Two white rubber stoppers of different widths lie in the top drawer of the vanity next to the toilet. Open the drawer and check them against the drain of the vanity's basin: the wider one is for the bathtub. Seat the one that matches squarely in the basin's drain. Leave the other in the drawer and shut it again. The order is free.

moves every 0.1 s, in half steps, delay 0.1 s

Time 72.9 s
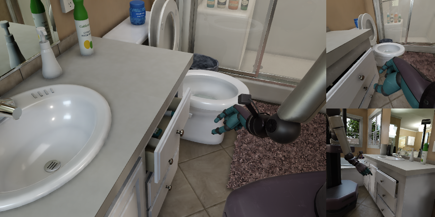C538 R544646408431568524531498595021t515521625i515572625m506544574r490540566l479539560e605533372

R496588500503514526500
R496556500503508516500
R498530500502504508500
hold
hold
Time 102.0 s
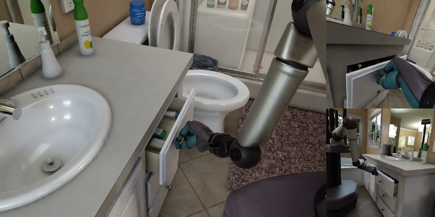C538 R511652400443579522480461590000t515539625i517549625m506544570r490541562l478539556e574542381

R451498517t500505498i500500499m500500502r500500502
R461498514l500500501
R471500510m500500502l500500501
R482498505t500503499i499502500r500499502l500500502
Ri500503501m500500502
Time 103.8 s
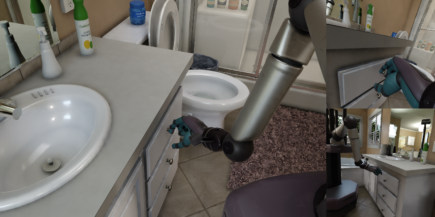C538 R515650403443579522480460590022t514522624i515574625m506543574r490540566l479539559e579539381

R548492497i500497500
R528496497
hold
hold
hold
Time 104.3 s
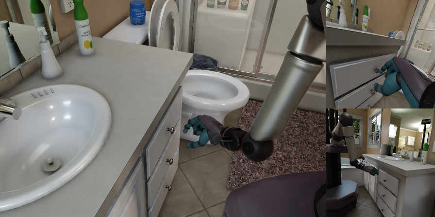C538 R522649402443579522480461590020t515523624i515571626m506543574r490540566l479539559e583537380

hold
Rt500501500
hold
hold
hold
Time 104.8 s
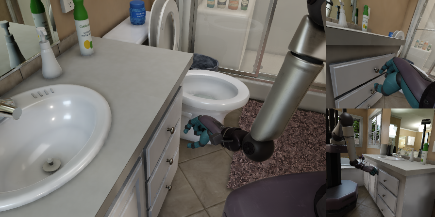C538 R523649402443579522480461590019t515523624i515571626m506543574r490540566l479539559e583537380

hold
hold
hold
hold
hold
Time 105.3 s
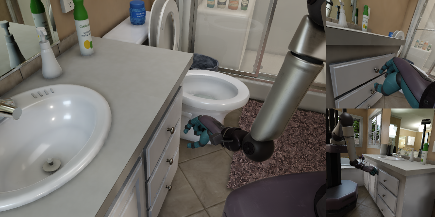C538 R523649402443579522480461590019t515524624i515571626m506543574r490540566l479539559e583537380

done
